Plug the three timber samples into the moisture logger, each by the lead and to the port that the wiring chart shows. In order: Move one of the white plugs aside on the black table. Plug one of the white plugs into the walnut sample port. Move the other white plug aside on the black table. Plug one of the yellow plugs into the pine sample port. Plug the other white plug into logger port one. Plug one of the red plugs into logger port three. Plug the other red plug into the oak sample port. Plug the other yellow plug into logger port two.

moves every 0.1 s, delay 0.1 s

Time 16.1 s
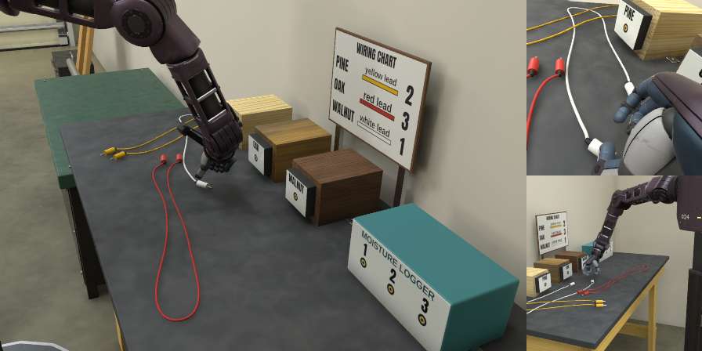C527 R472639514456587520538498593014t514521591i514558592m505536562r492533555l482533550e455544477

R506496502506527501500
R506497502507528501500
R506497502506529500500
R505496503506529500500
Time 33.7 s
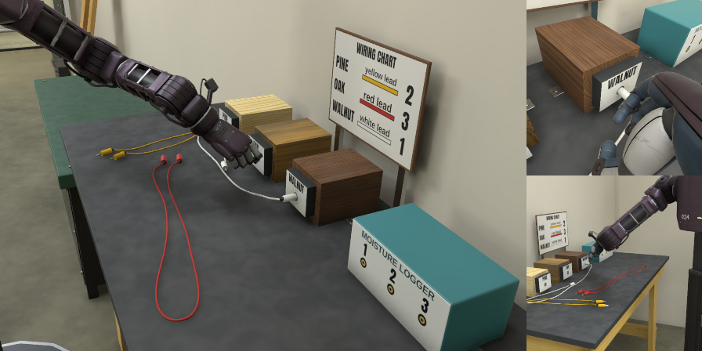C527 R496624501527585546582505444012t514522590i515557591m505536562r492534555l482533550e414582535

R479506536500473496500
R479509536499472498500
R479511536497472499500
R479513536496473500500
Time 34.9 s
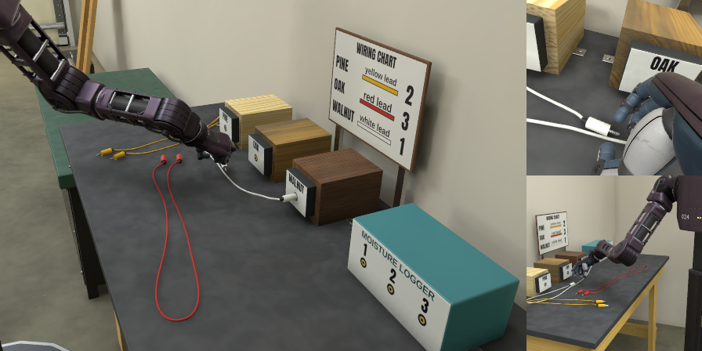C527 R477639532490588546598500522013t514521591i514558592m505536563r492534556l482533550e397596527

hold
hold
hold
R500500500
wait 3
R504503507
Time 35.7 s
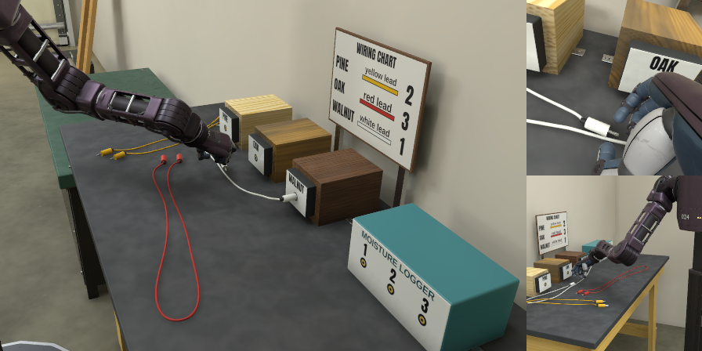C527 R477640532490588546598500522013t514521591i514558592m505536563r492534556l482533550e397596527

R509507514
R511510516
R509511514500500500500
R505511509
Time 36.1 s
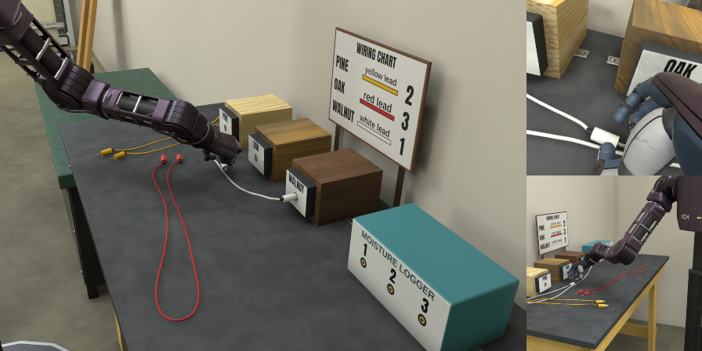C527 R481643538490588546598500522014t514521591i514558592m505536563r492534556l482533550e399595527

R502510504
R500510501
R499510500t500505500i500495500
R499508500
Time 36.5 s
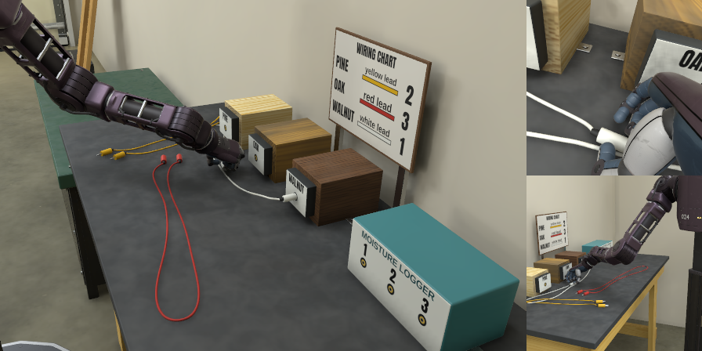C527 R482647539490588546598500522013t514521591i514558592m505536563r492534556l482533550e401595526

R499504500i500495500
Ri501494500
R499501500i501495500
Rt500496500i501494500
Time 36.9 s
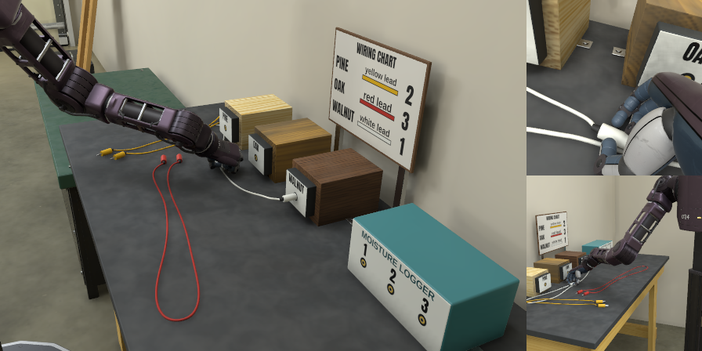C527 R482649539490588546598500522006t514526591i515551592m505536562r492534556l482533550e401596525

Rt500496500i501494500
Rt500501499i500498498
Rt501507498i501495497m500500499r500500498l501500498
R498496500t501512496i501492494m500500497
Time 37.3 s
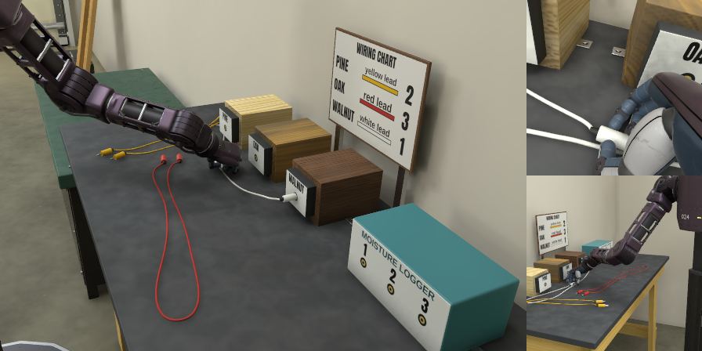C527 R482649539490588546598500522005t514524590i516547592m505536562r492534556l482533550e401596525

R498490500t501514494i502489493r500500497e501496506
R498483500t501511496i502491495m500500497l501500498
R496480499t500507497i501494497m500500497r500500498
R494479499t501506498r500500498l500500498
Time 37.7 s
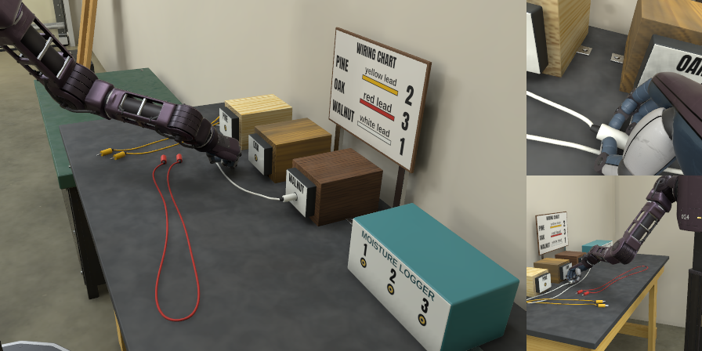C527 R482644539490588546598500522003t515526590i516547592m505536559r492534553l483533548e401595527

R494480499m500500497r500500498l500500498
R496486499r500500498l500500498
hold
Rt500506497m500500498r500500498l500500498
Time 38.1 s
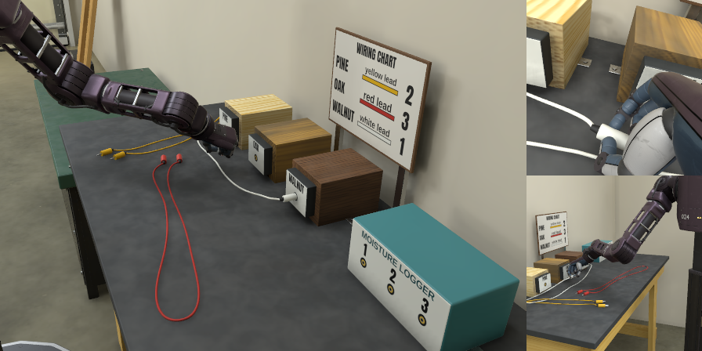C527 R480638539490588546598500522003t515526591i515547592m506536555r492534551l482533546e399594530

hold
hold
R498499493500494500500m500501499r500501498l500501499
R497500487500488500500
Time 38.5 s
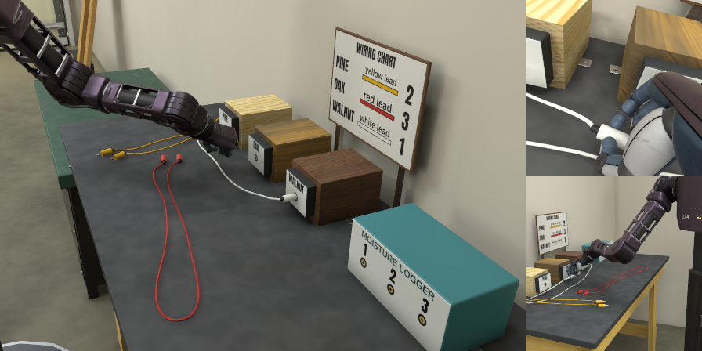C527 R480638539489588546597500523003t515526590i515547592m506536554r492534549l482533544e399593530

R498500483500486500500
R500500484500487499500r500501499l500501499e506524451
R497500486500487500500e501530433
R493503485501485501500e504524427
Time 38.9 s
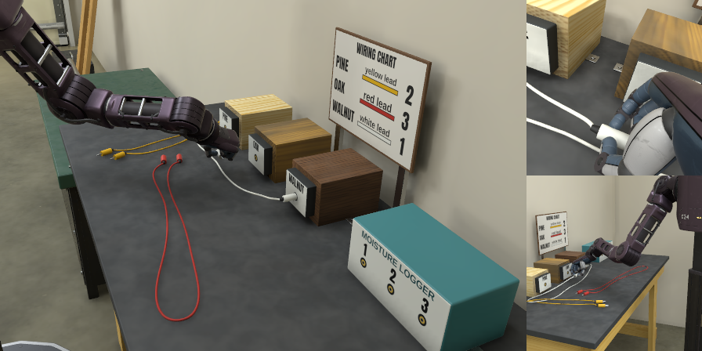C527 R480638532482589542591499540004t515526590i515547592m506537553r492535547l482535543e402599519

R493502481501482501500t500508497i501492496r499501500e513512429
R494502478501479500500t500509496i502491494e519502431
R494503477501478500500t500510495i502490493e522494437
R495502477501478500500t501512495i502489493e524488446
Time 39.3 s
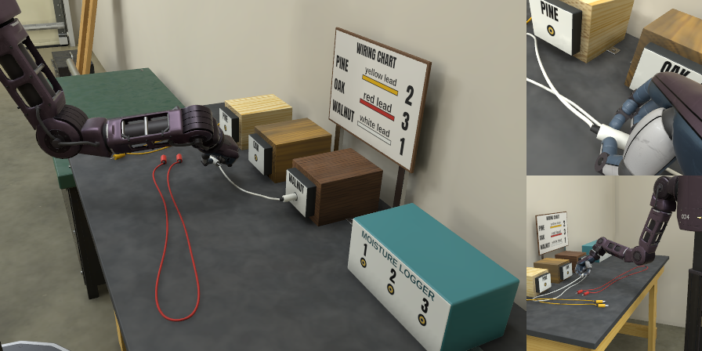C527 R477639525471589536578500563004t514526590i515547592m506537553r491536547l482535543e406605490

R495502477501478501500t501513494i502488492e525484453
R495501477501478500500e526480459
R495502477500478500500t502513493e526476465
R495502478500479500500e525475472
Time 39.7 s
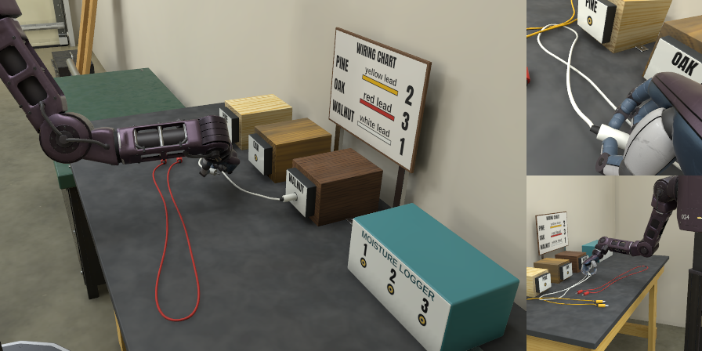C527 R475640515461588526554500584003t514526591i516547592m506537553r491536547l482535543e416599470

R495503481500482500500e524476480
R496506486500486500500t501512494i502489493e519480488
R497511491500491500500t501508497i502492496m500501499e515486497
R498515496500495500500t501506498i501494497e512491502
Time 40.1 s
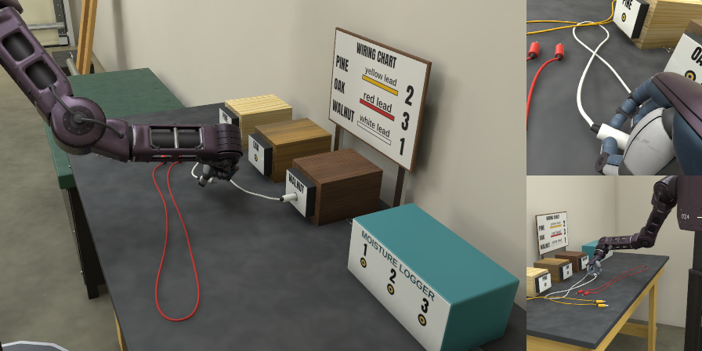C527 R474643507456588516533500594003t514526590i517547592m506537553r491536547l482535543e424590461

R499516499e510494504
R499513500t501503499i500497498e507496504
Rt499500500i501500500m500499501
Rt500498500i501502500
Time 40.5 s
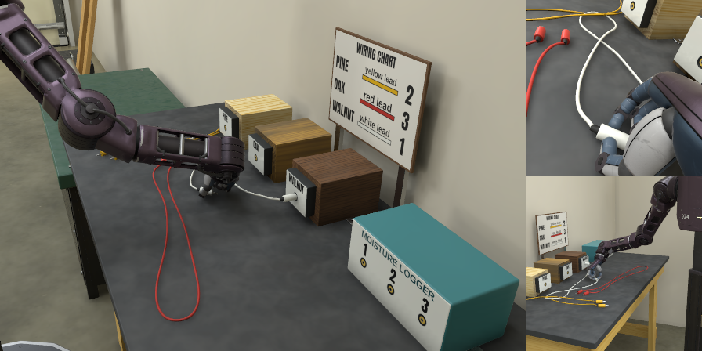C527 R474648506455588514530500595004t514526591i516547592m506538552r491536547l482535543e428588462

Rt499496500i500504500
Rt499491500i499511499m500500502r500500501l500500501
R499500501t500493500i498510499m500500505r500499504l501498502
Rt501499500i498506500r500499503l501498504
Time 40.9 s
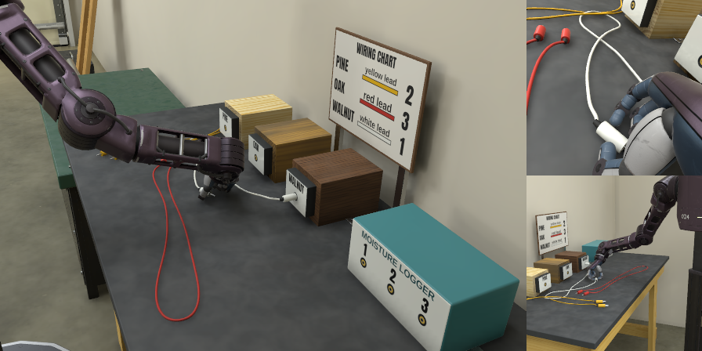C527 R474648506455588514531500595013t513520591i517554592m506537554r491536548l481535543e428587462

Ri498501500m500500505r500498505l500499503
Rm500500504l500500502
Rm500499504r500499504l500501503
Rr500500502
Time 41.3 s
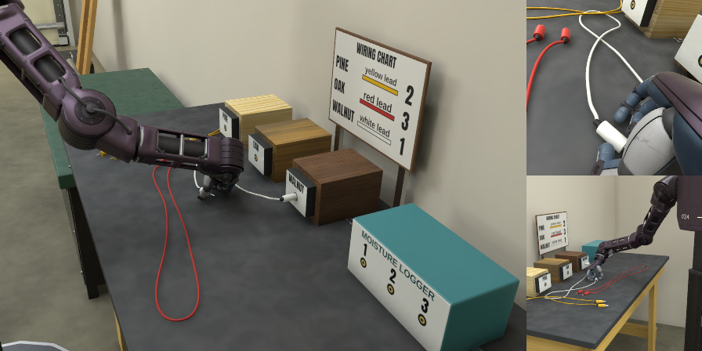C527 R474649506455588515531500595014t514521591i514558592m506537560r491534553l482533547e428588462

Rr500500502
Rl500500501
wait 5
R499488501e501496492
R498477502e502491483
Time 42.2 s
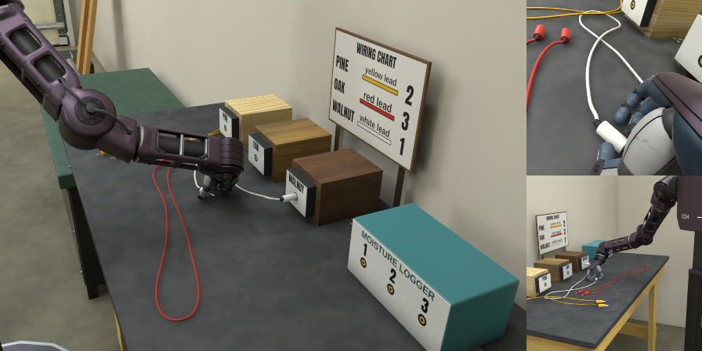C527 R474649506455588515531500595013t514521591i514558592m506536562r491534555l482534549e428588462

R495472504500498500500e504485478
R490473508500495501500e506482480
R480477518501490501500e510480484
R469481528501485502500e514478491
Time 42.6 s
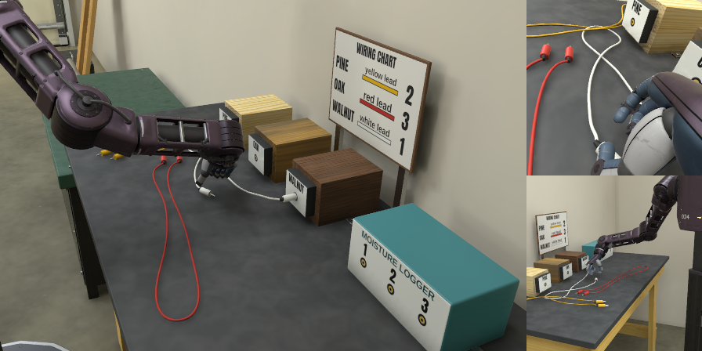C527 R472639508455588513528500596013t514521591i514558592m506536562r491534555l482534549e429582454

R460484535500480502500e516481501
R456485538500478502500e514489510
R454487541501477502500e514495518
R454489541501477503500e519492525
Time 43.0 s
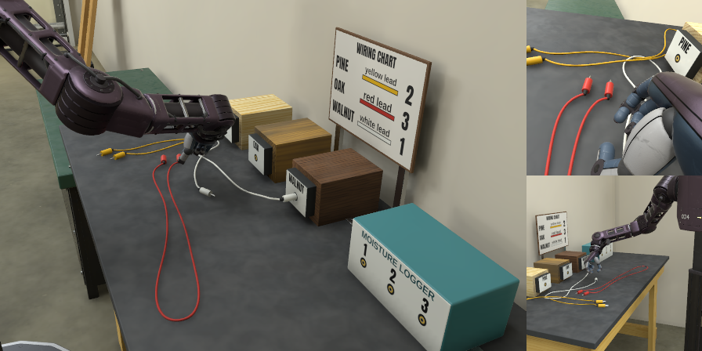C527 R457632520451587501503500600013t514521591i514558592m506536562r491534555l482534549e434575453

R454493541500476503500e519493532
R454496542500476502500
R453500543500476502500e513503546
R454503542500477502500e510504551
